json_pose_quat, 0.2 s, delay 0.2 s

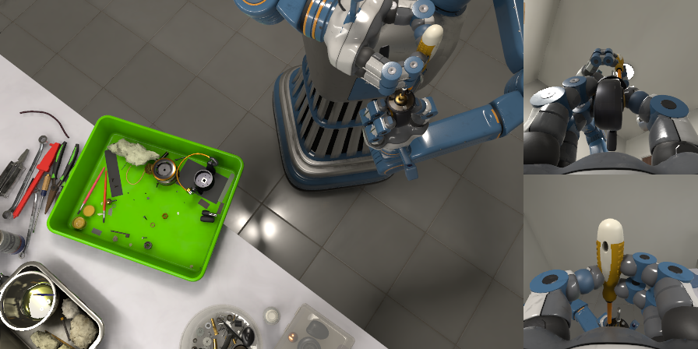R 423 -171 472, 60 80 8, 79 -58 -20, 11, tips 0 -18 107, 16 17 109, -15 15 108. L 430 -151 324, 2 -23 97, -8 97 23, 22, tips 0 23 115, 16 -22 116, -14 -23 117. Camera 687 -402 901, -31 4 -95, 14 99 0
{"right": {"position": [0.423, -0.171, 0.472], "rotation": [0.392, -0.635, -0.240, -0.621], "gripper": 0.011, "thumb": [0.000, -0.018, 0.107], "index": [0.016, 0.017, 0.109], "middle": [-0.015, 0.015, 0.108]}, "left": {"position": [0.430, -0.151, 0.324], "rotation": [0.993, 0.114, 0.004, 0.039], "gripper": 0.022, "thumb": [0.000, 0.023, 0.115], "index": [0.016, -0.022, 0.116], "middle": [-0.014, -0.023, 0.117]}}

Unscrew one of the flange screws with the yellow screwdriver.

{"right": {"position": [0.424, -0.171, 0.472], "rotation": [0.432, -0.606, -0.283, -0.605], "gripper": 0.000, "thumb": [0.000, -0.007, 0.099], "index": [0.015, 0.008, 0.103], "middle": [-0.016, 0.009, 0.105]}, "left": {"position": [0.418, -0.157, 0.325], "rotation": [0.927, 0.095, 0.033, -0.361], "gripper": 0.007, "thumb": [0.000, 0.007, 0.106], "index": [0.005, -0.008, 0.108], "middle": [-0.003, -0.010, 0.110]}}
